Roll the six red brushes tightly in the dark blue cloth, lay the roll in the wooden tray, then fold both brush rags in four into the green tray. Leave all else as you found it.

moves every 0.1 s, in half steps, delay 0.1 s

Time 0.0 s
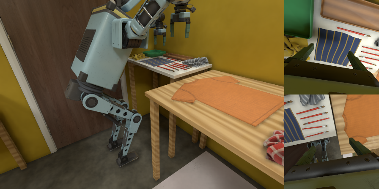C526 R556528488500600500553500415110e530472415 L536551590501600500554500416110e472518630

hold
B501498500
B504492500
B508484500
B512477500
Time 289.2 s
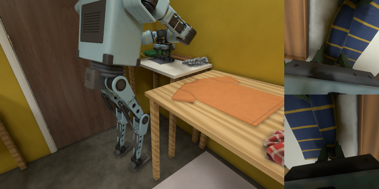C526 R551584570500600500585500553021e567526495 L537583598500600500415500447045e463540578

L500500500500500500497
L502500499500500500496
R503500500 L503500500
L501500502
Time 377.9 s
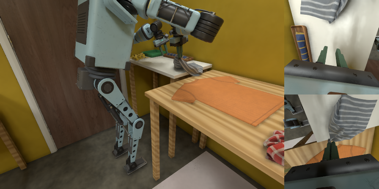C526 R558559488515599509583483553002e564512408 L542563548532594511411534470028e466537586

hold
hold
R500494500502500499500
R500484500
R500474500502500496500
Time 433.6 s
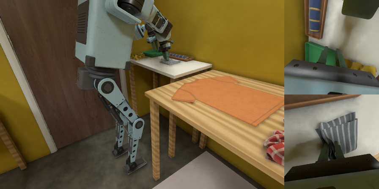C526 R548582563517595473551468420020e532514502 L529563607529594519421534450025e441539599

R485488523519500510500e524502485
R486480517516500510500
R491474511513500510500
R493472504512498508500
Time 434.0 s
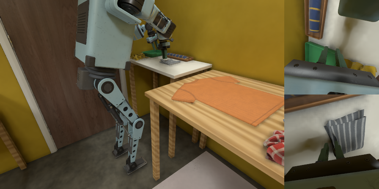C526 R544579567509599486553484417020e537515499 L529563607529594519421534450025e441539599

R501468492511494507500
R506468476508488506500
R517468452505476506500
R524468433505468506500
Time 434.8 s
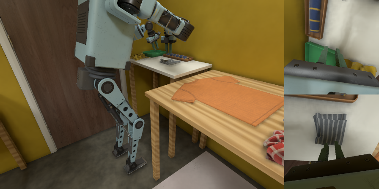C526 R550564548502600499579498438020e557518475 L529563607529594519421534450025e441539599

R531480425501464502500
R533488428502464499500
R537496429500464494500
R539504431501464492503
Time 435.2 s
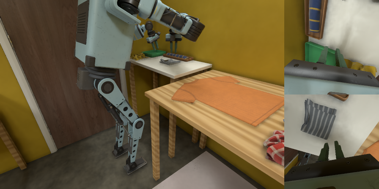C526 R558560530503600502594498466020e566516453 L529563607529594519421534450025e441539599

R540508430501464492500e520484421
R540506430502466490500e516480419
R540504433502466490500
R540506433501464492500
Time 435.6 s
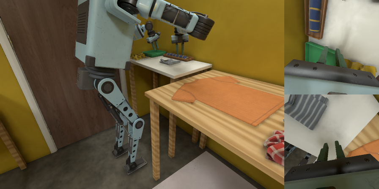C526 R567561514509599505599491492023e569512435 L529563607529594519421534450025e441539599

R540506433501464492500
R538506434502466490500
R530504446502474493500
R520502462502482496500
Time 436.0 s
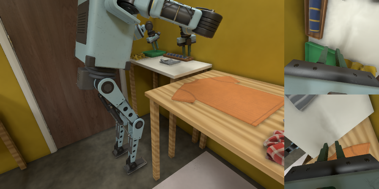C526 R574563502514599509598485515023e569510422 L529563607529594519421534450025e441539599

R510502481500490497500
R503502495
hold
hold
R500500500500500500500 L505500488500506503500
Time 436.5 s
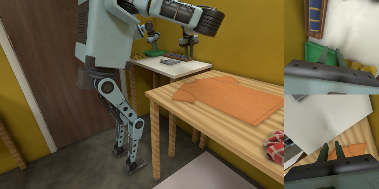C526 R576563498514598510596484521023e568508416 L529563607529594519421534450025e441539599

L512500474501516504500
L520502462501524507500
L524502451503530510500e537500488
L526502447503532510500
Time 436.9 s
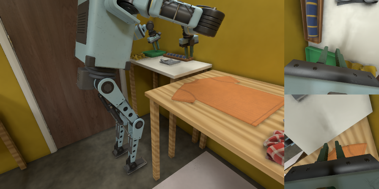C526 R576563498515598510596484521023e568508416 L532563601528595516415532459025e444538599

L527502446502534512500
L527500446502534512500
L526502447503532510500
R500500500 L526502447503532510500
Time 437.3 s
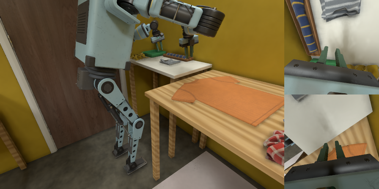C526 R576563498515598510596484521023e568508416 L538563590523597512405525482025e454537596

L526502447502534512500
L526502447502532512500
L526502447503532510500
L526502447503534510500
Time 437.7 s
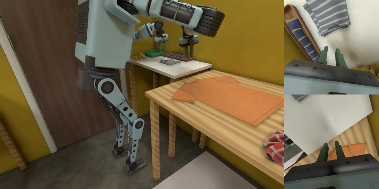C526 R576563498514598510596484521023e568508416 L543564578517598509402516507025e463534592

L526504450501534510500
L525508453499532508500
L522512455499532508500
L522516458498534507500
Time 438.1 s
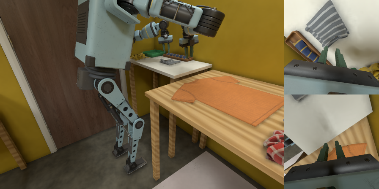C526 R576563498515598510596484521023e568508416 L550565565511599507407508535025e474530586

L523516459500534506500
L521518459500534506500
L522518461497534505500
L520520462498534507500
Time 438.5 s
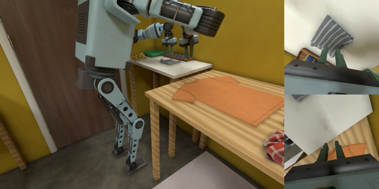C526 R576563498515598510596484521023e568508416 L554569557507600504417504556025e479529582

L522520461498534507500
L522518461498534507500
L520518462497532505500
L517514470498526504500
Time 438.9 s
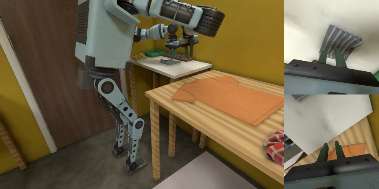C526 R576563498515598510596484521023e568508416 L559573549502600501434501575025e485526575

L513510478500518503500
L507504489500510500500
L502502496500504500500
hold
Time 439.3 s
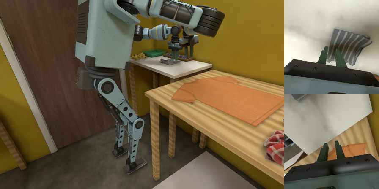C526 R576563498514598510596484521023e568508416 L561575544500600500446500584025e489524570

hold
L500502500
L498508501
L498514501501500502500
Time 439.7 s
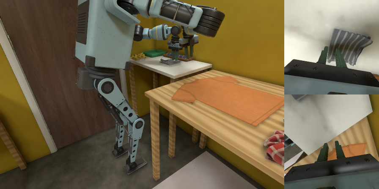C526 R576563498514598510596484521023e568508416 L561576544500600500446500584025e489524570

L498516501
L499516498501500502500
L499518498
L499516498503500500500
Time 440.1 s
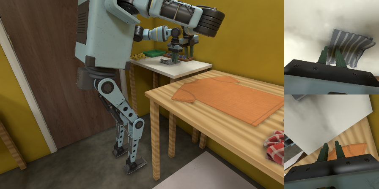C526 R576563498514598510596484521023e568508416 L561580544499600501446498584025e489524569

L498516501
L498514501501500502500
L500510500501500502500
hold
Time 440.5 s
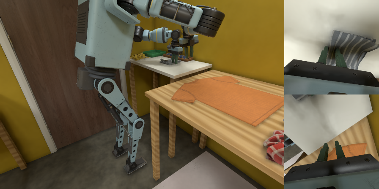C526 R576563498514598510596484521023e568508416 L561583544498600503447497584025e489525568

hold
hold
L500504500
hold
L500504500
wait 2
L500504500500500500497
L500504500500500500497
L498504501
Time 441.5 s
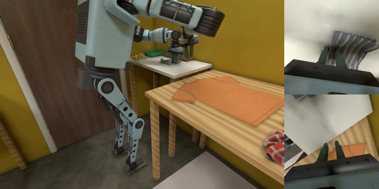C526 R576563498514598510596484521023e568508416 L561583544498600503447496584024e489525567

hold
L498504501
L498504501499500498494
L498504504
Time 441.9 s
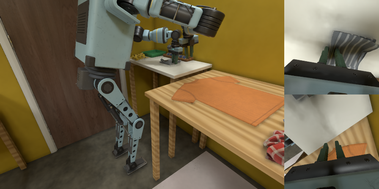C526 R576563498514598510596484521023e568508416 L561583544498600504447496584022e489525568

hold
hold
L498506501501500502495
L497506503
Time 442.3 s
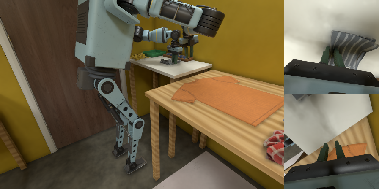C526 R576563498514598510596484521023e568508416 L561583544499600503447497585017e488525568

L497506503498500501496
L495506507
L494506508500498500497
L495506507
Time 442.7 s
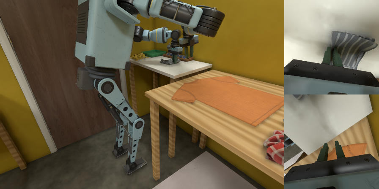C526 R576563498514598510596484521023e568508416 L560583545498600503447497584005e488525569

L497506503500500500497
hold
hold
hold
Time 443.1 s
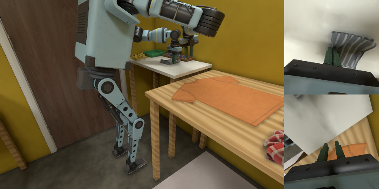C526 R576563498514598510596484521023e568508416 L560583545498600503446497584004e488526569

L500496506502500499500
L501484507503500495504
L502470512502500490500
L503458513502500490500
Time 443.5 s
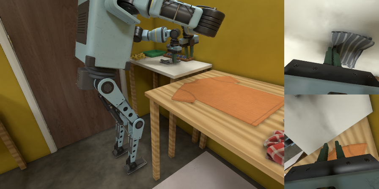C526 R576563498514598510596484521023e568508416 L560580546501600504446497584003e487526571

L504454517504498489500
L507456520504496489500
L506460526502490490500
L506460526501486492500
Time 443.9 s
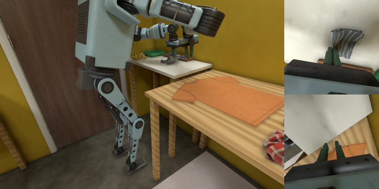C526 R576563498515598510596484521023e568508416 L561570550510599506444500583004e485524576

L506462529500486494500
L507464530500486494500
L507464533500484494500
L507464533502484493500
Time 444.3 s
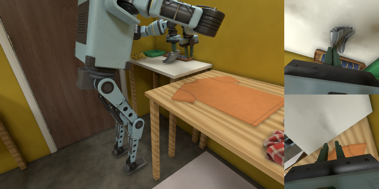C526 R576563498514598510596484521023e568508416 L562562557514599508435503576004e485522581

L506464532502484493500
L506464532502484493500
L507464533500484494500
L507464530500484494500
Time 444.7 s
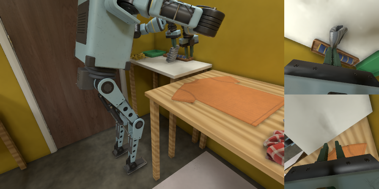C526 R576563498514598510596484521023e568508416 L564554564518598511427506568004e484519584

L506470526500488494500
L504480517502492496500
L502492509
hold
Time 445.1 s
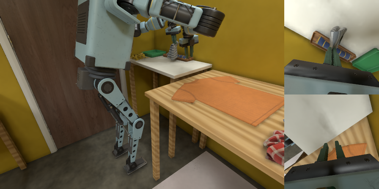C526 R576563498514598510596484521023e568508416 L565548569520597513422508562004e484516587

hold
L500500500
hold
hold
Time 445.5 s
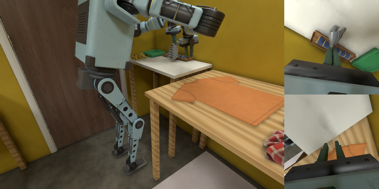C526 R576563498514598510596484521023e568508416 L565548569520597513422508562004e484516587

hold
hold
hold
hold
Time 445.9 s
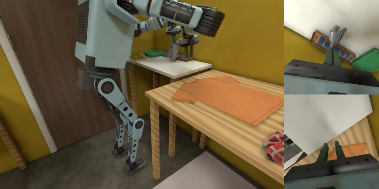C526 R576563498514598510596484521023e568508416 L565548569520597513422508562004e484516587

hold
hold
hold
hold
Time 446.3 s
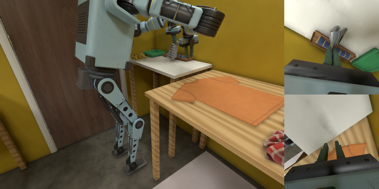C526 R576563498514598510596484521023e568508416 L565548569520597513422508562004e484516587

hold
hold
hold
hold
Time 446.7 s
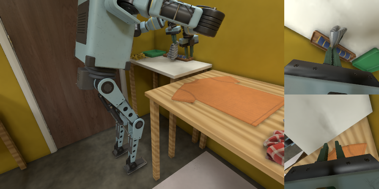C526 R576563498514598510596484521023e568508416 L565548569520597513422508562004e484516587

hold
hold
hold
hold
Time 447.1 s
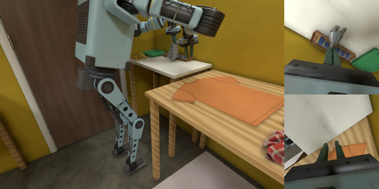C526 R576563498514598510596484521023e568508416 L565548569520597513422508562004e484516587

hold
hold
hold
hold
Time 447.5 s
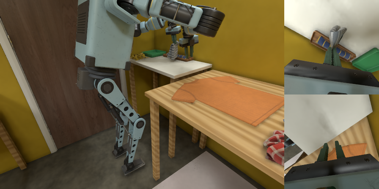C526 R576563498514598510596484521023e568508416 L565548569520597513422508562004e484516587

hold
B498499500
B489496500
B475491500
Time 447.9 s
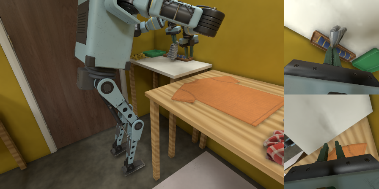C526 R576563497514598510596484521023e567508414 L565548568520597513422508562004e483516585

B465488500
B467489500
B479493500
hold
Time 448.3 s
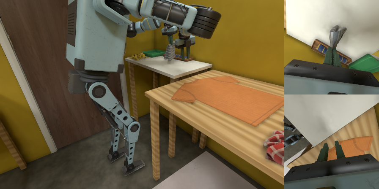C526 R566562484515598511596483521023e558508403 L555547555521597514422508562004e475516574

hold
hold
hold
hold
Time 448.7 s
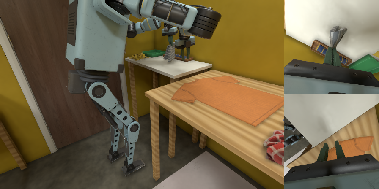C526 R567563486514598510596484521023e559508404 L556548557520597513422508562004e475516575

hold
hold
hold
hold
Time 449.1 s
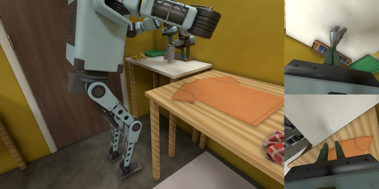C526 R567563486514598510596484521023e559508404 L556548557520597513422508562004e475516575

hold
hold
hold
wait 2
L496496514
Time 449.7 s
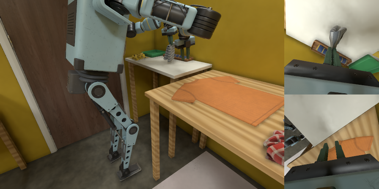C526 R567563486514598510596484521023e559508403 L556548557520597513422508562004e475516574

L491494533501502502500
L485490554501502504500
L482488565501502504500
L481486571501504504500
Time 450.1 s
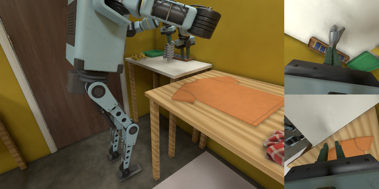C526 R567563486514598510596484521023e559508403 L553546566518597514422506563004e473515578

L482488572502504506500
L481488571502502506500
L481486571501502504500
L481486571501502504500
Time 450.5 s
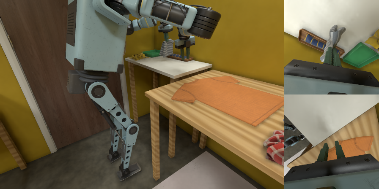C526 R567563486514598510596484521023e559508403 L549543581515598515424502565004e468512585

L479488572504502505500
L481488574504504505500
L481488571501504504500
L480488569501502504500
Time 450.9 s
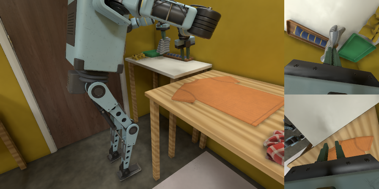C526 R567563486514598510596484521023e559508403 L545541598512598516426498567004e464508591

L478490570503502503500
L474496569503504503500
L468500568503504503500
L467502567503504503500
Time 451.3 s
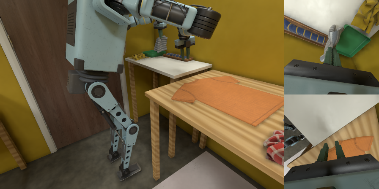C526 R567563486514598510596484521023e559508403 L540539613509598517427495569004e460504595

L467504567504504502500
L467504567504506502500
L466504568503506503500
L466502568501504502500
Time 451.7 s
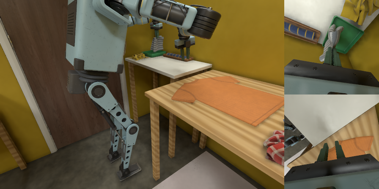C526 R567563486514598510596484521023e559508403 L532540628508598519430492571004e455503600

L467504567504504502500
L467504567504504502500
L467504564503504503500
L474502553501504502500
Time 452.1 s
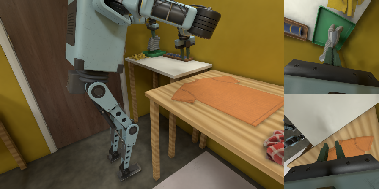C526 R567563486514598510596484521023e559508403 L525541643508598520433490573004e451501603

L480502538
L490500519503502500500
hold
L500500500
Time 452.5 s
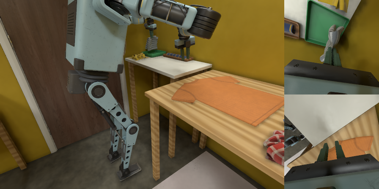C526 R567563486514598510596484521023e559508403 L522541650507597521434489575004e449499604

hold
hold
hold
hold
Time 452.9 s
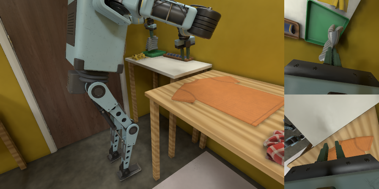C526 R567563486514598510596484521023e559508403 L521541650507597521434489575004e449499604

hold
hold
hold
hold
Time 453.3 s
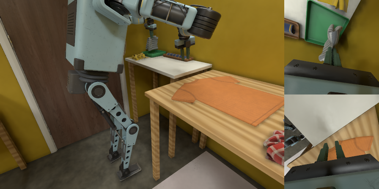C526 R567563486514598510596484521023e559508403 L521541650507597521434489575004e449499604

hold
hold
hold
hold
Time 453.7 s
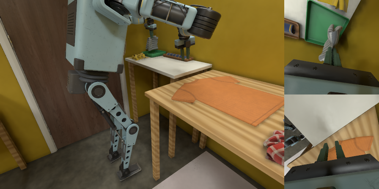C526 R567563486514598510596484521023e559508403 L521541650507597521434489575004e449499604

L495504504498500501500
L488508507500502503500
L482514513501504504500
L480522514502504506500
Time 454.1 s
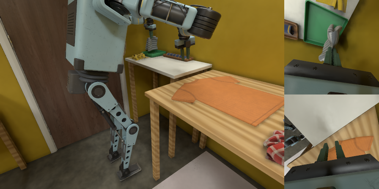C526 R567563486514598510596484521023e559508403 L519543651506598521436487576004e448500604

L486528509504502505500
L493532504
L500534500504502502500
L503534497
